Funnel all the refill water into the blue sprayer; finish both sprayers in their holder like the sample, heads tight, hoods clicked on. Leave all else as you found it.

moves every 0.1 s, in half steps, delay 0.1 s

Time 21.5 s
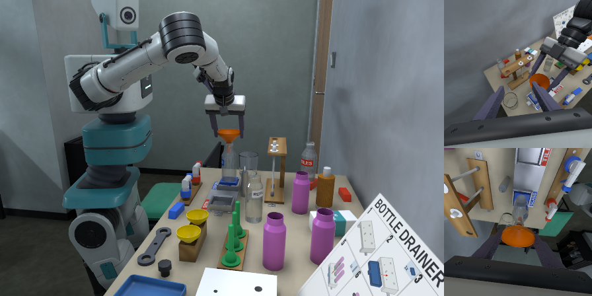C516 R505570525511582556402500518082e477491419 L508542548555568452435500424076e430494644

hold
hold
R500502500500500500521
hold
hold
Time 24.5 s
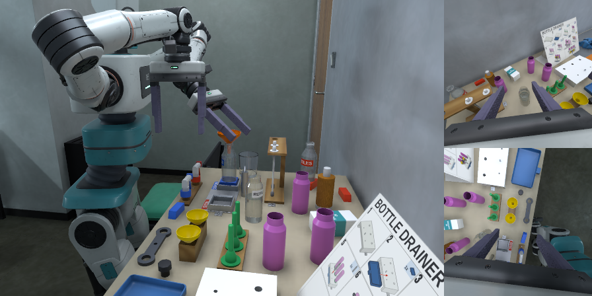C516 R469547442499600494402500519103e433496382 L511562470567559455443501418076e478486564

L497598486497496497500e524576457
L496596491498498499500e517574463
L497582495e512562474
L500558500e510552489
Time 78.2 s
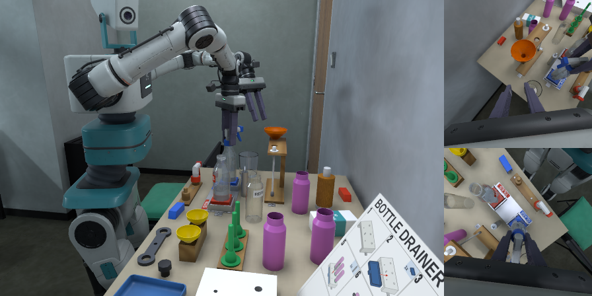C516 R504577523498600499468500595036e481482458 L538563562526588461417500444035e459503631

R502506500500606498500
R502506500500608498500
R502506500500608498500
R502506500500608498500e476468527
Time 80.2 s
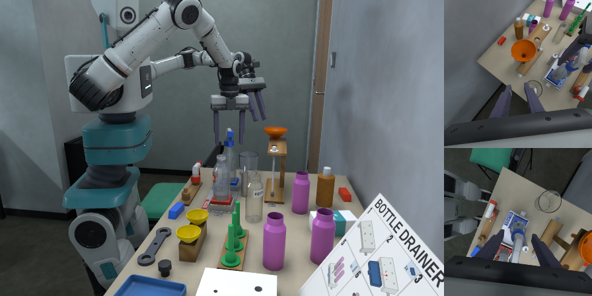C516 R504577522499600501598501520078e473470466 L538563562526588461417500444035e459503631

R502500501500418498540
R502500500500406500529
R500500500500402500500
R502500501500402500500
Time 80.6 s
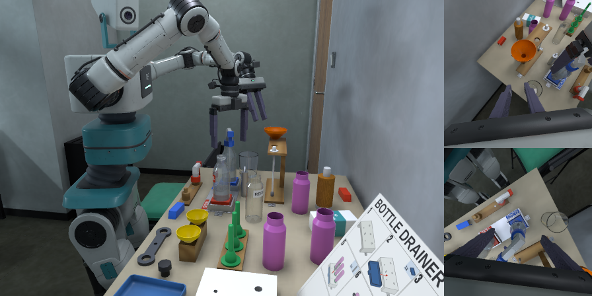C516 R504577522499600501564500577128e477476461 L538563562526588461417500444035e458503631

R500500502500402500500
R500500502500400500500
R500502500500400500500
R500502500500402500500
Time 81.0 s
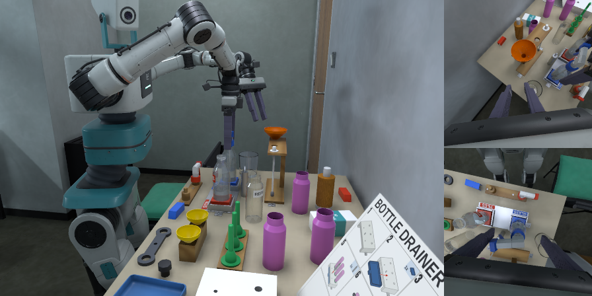C516 R505577523499600499494500600128e482482457 L538563562526588461417500444035e459503631

R500500500502402500500
R500500502500402500500
R499500502500402500500
R499500502500402500500e509518494
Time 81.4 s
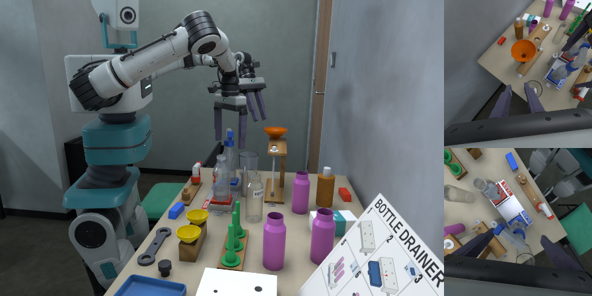C516 R505577523499600499428500569128e484487455 L538563562526588461417500444035e459503631

R500500500500402500500
R500500500500402500500
R498502500500408500500
R498500500500430500500
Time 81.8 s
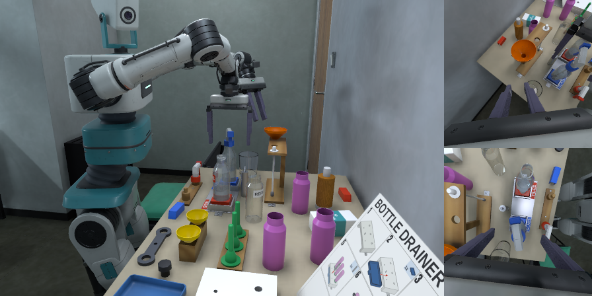C516 R504577523500600499400500504128e486492453 L538563562526588461417500444035e459503631

R500500500500454500500
R500500500500478500500
hold
hold
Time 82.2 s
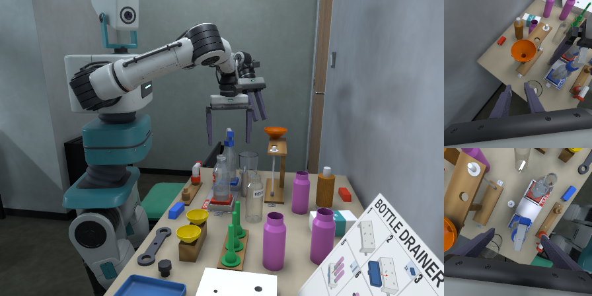C516 R504577523501600499402500483128e487493453 L538563562526588461417500444035e459503631

R500500500500500500500
R500500500500500500460
R500500500500500500460
R500500500500500500460
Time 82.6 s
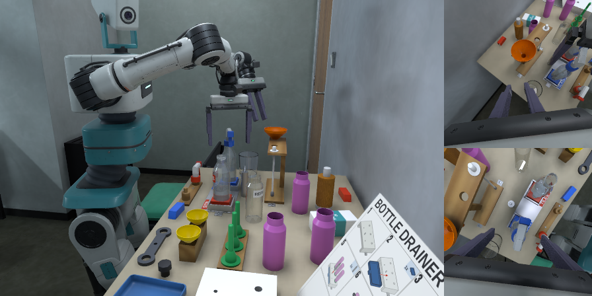C516 R504577523501600499402500483128e487493453 L538563562526588461417500444035e459503631

hold
R500500500500500500460
R500500500500500500460
R500500500500500500460
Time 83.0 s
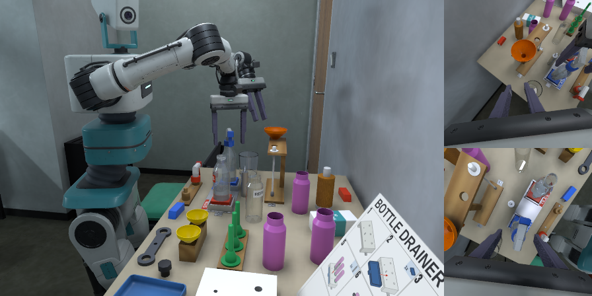C516 R504577523501600499402500482088e487493453 L538563562526588461417500444035e459503631

R500500500500500500460
R500500500500500500460
R500500500500500500460
R500500500500500500490
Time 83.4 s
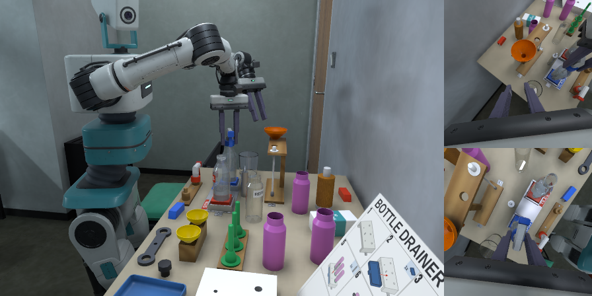C516 R504577523501600499402501482036e487493453 L538563562526588461417500444035e459503631

R500500500500500502490
R500500500500506502490
R498500500500524500500e495488505
R498502500500548500500
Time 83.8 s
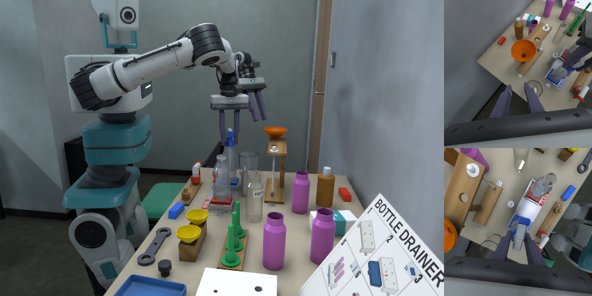C516 R504577523501600499400501495036e486492453 L538563562526588461417500444035e459503631

R500502500500576500500
R502500500500598502500
R502500500500606502500
R500502500500606502500e488476509
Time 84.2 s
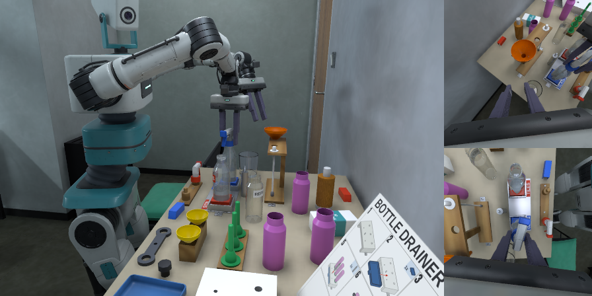C516 R505577523499600499416500554036e485489454 L538563562526588461417500444035e459503631

R500502500500608500500
R500502500500608500500
R500500500502608500500
R500500500502608500500
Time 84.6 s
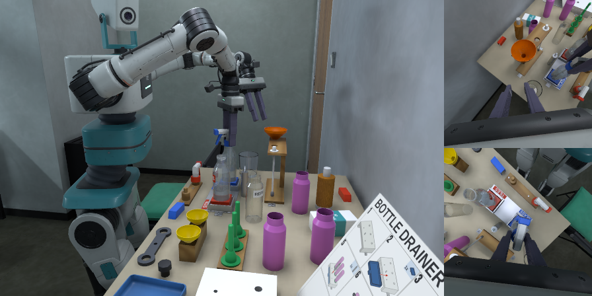C516 R505577523499600499482501598036e482483457 L538563562526588461417500444035e459503631

R500500500502608500500
R500500500502608500500
R500500500502606500500e480468518
R500500500502604500500
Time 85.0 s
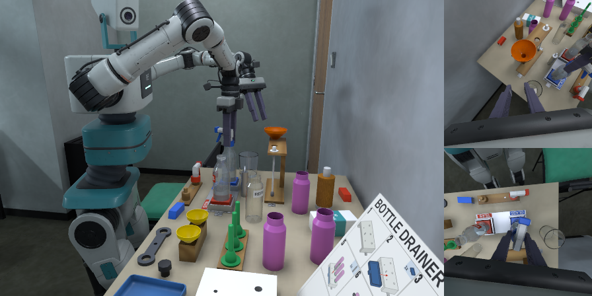C516 R504577522499600501566501575036e478477460 L538563562526588461417500444035e459503631

R500500500500602500500
R500500502500590498500
R500500502500570498500
R500500500501556498500
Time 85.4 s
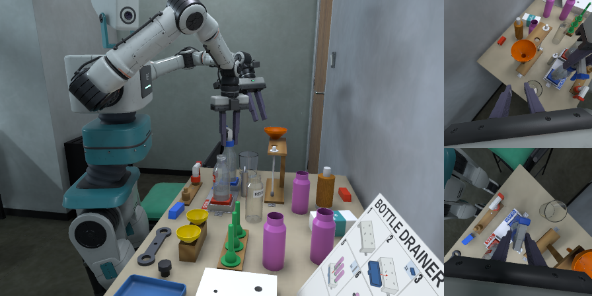C516 R504577522499600501595501530036e474472464 L538563562526588461417500444035e459503631

R500500500501552498500
R500500502500552500500
R500500502500550500500
R500500502500544500500
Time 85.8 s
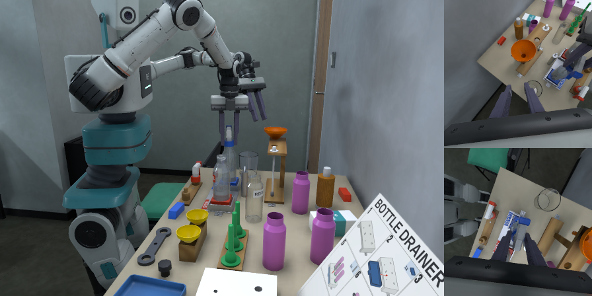C516 R504577522500600501600500502036e472470467 L538563562526588461417500444035e459503631

hold
R502500500500520500500
hold
hold
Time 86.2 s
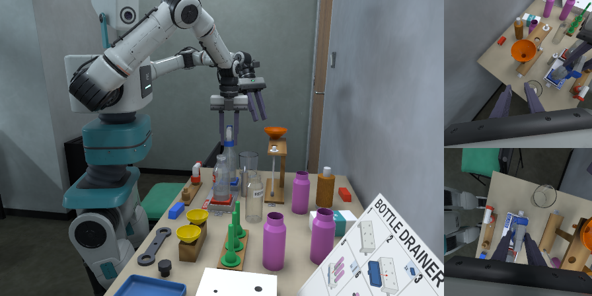C516 R504577523500600502600500494036e471470467 L538563562526588461417500444035e459503631

hold
hold
hold
hold
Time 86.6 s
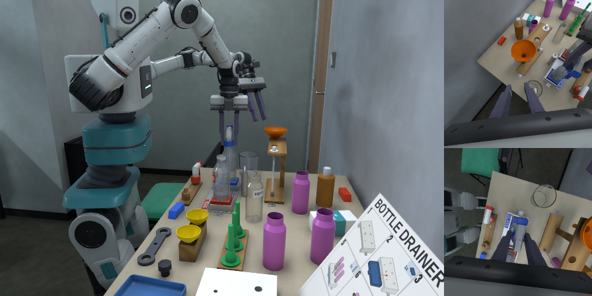C516 R504577523500600502600500494036e471470467 L538563562526588461417500444035e459503631

R500500498500514500526
hold
hold
hold
